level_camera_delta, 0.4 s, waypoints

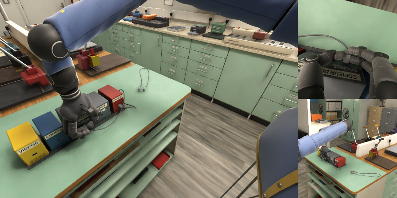R -250 468 400, 3 100 4, -57 5 -82, 7, tips 0 -16 159, 15 10 160, -15 17 161. Camera 512, 1 61 80, 100 -1 0

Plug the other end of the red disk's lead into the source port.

R494500505500500500493t500515490i500488493m500485492
